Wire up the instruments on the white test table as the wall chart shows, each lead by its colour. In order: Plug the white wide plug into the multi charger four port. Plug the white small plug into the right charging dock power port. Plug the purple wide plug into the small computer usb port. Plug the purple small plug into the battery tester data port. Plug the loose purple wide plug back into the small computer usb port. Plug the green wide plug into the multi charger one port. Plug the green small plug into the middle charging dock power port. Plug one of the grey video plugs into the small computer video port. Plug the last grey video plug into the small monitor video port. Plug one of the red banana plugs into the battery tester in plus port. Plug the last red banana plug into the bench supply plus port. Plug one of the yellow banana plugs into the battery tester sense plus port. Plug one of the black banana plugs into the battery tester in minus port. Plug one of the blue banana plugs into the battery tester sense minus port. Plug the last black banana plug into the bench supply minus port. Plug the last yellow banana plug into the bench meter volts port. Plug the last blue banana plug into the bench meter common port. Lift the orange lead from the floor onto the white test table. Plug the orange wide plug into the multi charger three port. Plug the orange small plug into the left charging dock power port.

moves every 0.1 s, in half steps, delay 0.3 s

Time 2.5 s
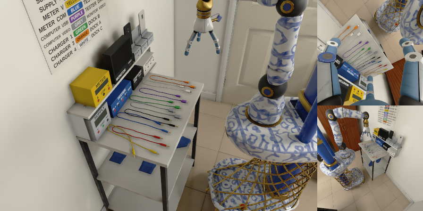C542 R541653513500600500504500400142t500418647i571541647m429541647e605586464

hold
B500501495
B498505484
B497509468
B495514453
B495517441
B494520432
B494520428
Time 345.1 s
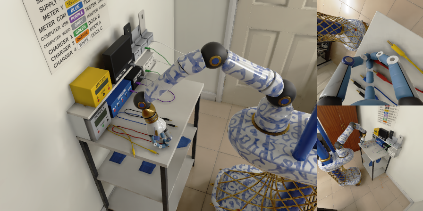C542 R496729434534593486414537536001t500493645i509504645m491504645e542626451

R503494500
R508488496
R524484489500500503500t500503498m506498497
R541484481502498507500m506497497
R555490472504498511500
R562498467506498512500
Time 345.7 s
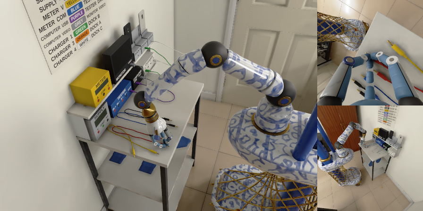C542 R497728434534593486414537536001t500494646i509504646m491505646e543624451

R565504467506498512500
R565508467506500512500
R559512471504500511500
R550514476504498508500
R534512486
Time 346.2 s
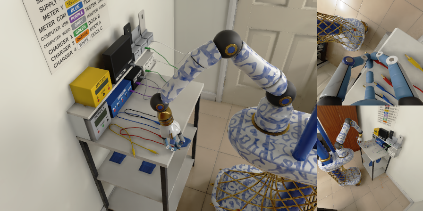C542 R509726427526596489411528536001t500494645i509504646m491504646e554611446

R522508492500500500500
hold
hold
R500500500
hold
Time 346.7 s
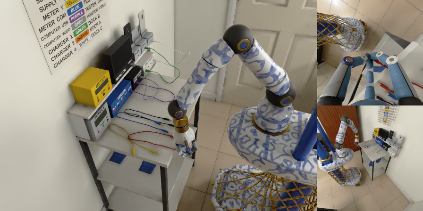C542 R522730422519598493409521536001t500494645i509504646m491504646e560606442

hold
Ri495498497
R497498500500500503500t500499499i498500498m502500498
R497498500502500504500t500491501i504503500m496503500
R496498502502500504500t500487501i508506501m492506501
R492496504504500508500t500488501i509505501m491506501
R487492507504500514500
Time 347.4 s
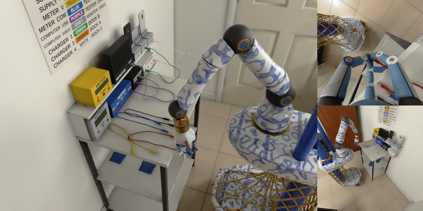C542 R522730421519598492409521536001t500494645i509504646m491504646e560606442

R482490506506500518500
R478490508508500519500
R478490508508500519500
R481490508508500519500
R489492504
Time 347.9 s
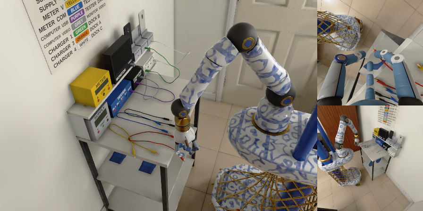C542 R519729423509599496408510537025t500479646i518510646m482510646e563604441

R496496502502500504500
hold
hold
hold
hold
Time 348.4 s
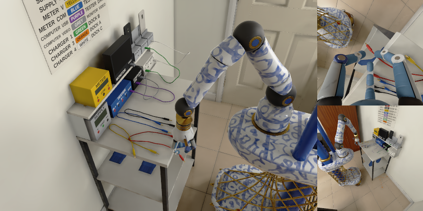C542 R515727424498600501407498537026t500479646i518510646m482511646e566602438

R502512501502500501500
R502524501502500504500
R500534503502500504500
R502538504503500505500
R502540504
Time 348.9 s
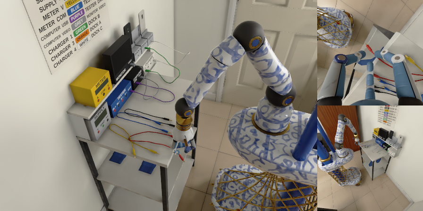C542 R514727424497600501407497537026t500479646i518510646m482511646e566602438

R502540501503500502500
R499534502
R499528502
R499520502
R500512500
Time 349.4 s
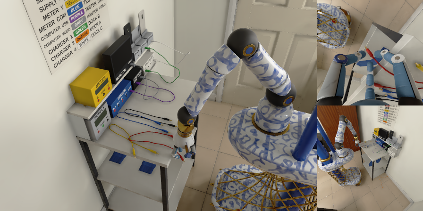C542 R515738425494600503408493537026t500479646i518510646m482511646e561606434

hold
R500502500
hold
hold
R499498502t500502500i498500500m501499500
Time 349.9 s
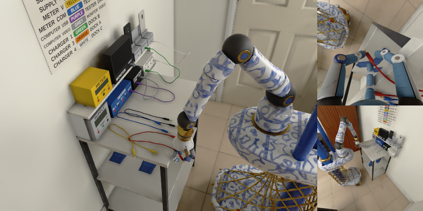C542 R514743425494600504408493537026t500479646i518510646m482511646e558609433

Rt500504500i496498500m503498500
R497500500t500504500
Rt500504500i497498500m504498500
Rt500504500i496498500m504498500
Rt500504500
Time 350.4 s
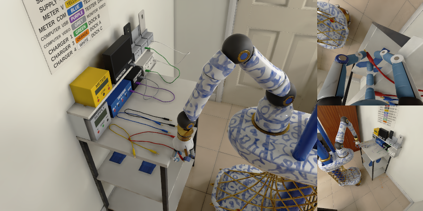C542 R514743425494600504408493537021t500482646i516509646m483510646e558610433

Rt500504500i496498500m504498500
Rt500504500i496498500m504498500
Rt500504500i496498500m504498500
Rt500501500i499499500m501499500
Rt500503498i495497497m505497497
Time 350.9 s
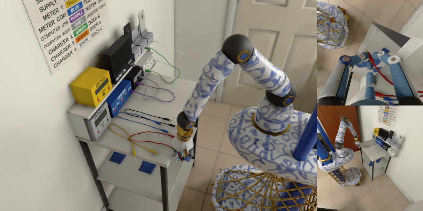C542 R514743425494600504408493537011t500487646i512507646m488507646e557610433

Rt500504497i493496495m507496495
hold
Rt500504498m506497497
Ri494497497
R502498501i493497497
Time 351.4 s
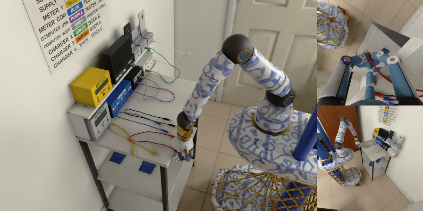C542 R514743425494600504408493537006t500489646i510505646m490506646e557610433

R506490499497502500500t500509495i488494493m512494493
R511476496496508499500t500514492i481490488m519490488
R524450489494520498500t500514492i481490487
R535422482492532497500
R531400484489546501500
